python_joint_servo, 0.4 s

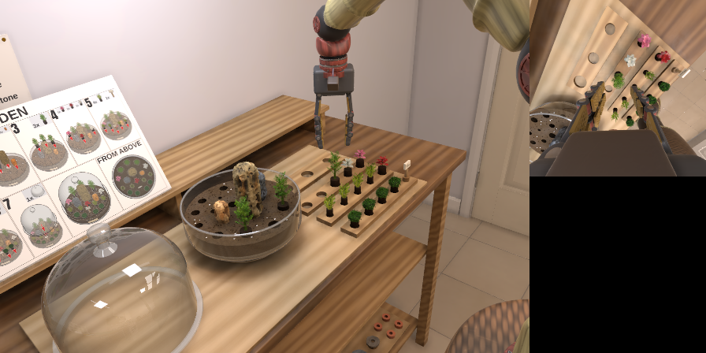R joints 50 30 20 67 1 62 23, 484 -532 161, 0 2 -100, -96 -29 0, 52. Torso joints 247. Camera 223 422 644, 38 -77 -51, -92 -39 -9
arm.servo_j([0.869, 0.530, 0.354, 1.177, 0.012, 1.089, 0.401])
arm.gripper.move(0.052)
torso.move(0.247)

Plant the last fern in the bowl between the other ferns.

arm.servo_j([0.874, 0.539, 0.360, 1.173, 0.008, 1.070, 0.393])
